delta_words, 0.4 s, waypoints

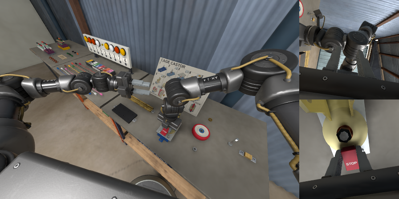R 98 529 278, 0 100 1, 79 0 -62, 30. L -10 270 324, 97 0 -23, 0 -100 0, 34. Base. Camera 595, 0 72 70, 100 0 0

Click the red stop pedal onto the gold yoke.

R up 1 near 1 tipnear 1 open 11 L near 1
